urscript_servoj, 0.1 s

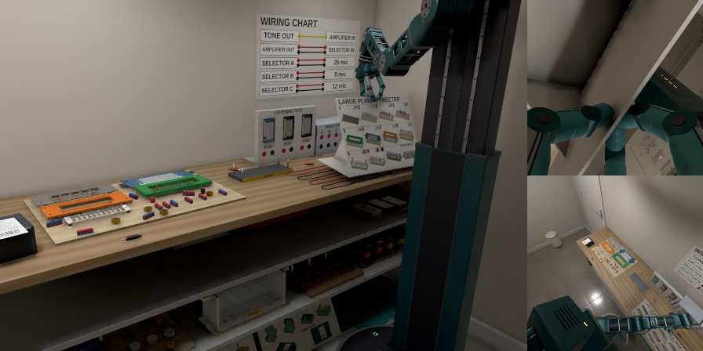R joints 126 57 60 7 -105 154, -240 -408 295, 6 45 -89, 11 89 45, 0, tips 0 -10 149, 5 3 147, -5 3 146. Torso joints 831. Base. Camera 1260 595 503, -64 -71 -29, -74 67 2
servoj([2.2007, 0.9875, 1.0506, 0.1189, -1.8343, 2.6815])
rq_move(255)
set_thumb([0.000, -0.010, 0.149])
set_index([0.005, 0.003, 0.147])
set_middle([-0.005, 0.003, 0.146])
set_torso([0.831])
set_base([0.000, 0.000, 0.0000])

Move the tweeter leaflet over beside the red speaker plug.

servoj([2.2005, 0.9841, 1.0406, 0.1176, -1.8220, 2.6796])
rq_move(214)
set_thumb([0.000, 0.014, 0.132])
set_index([-0.021, -0.012, 0.123])
set_middle([0.020, -0.011, 0.124])
set_base([0.000, 0.000, 0.0001])
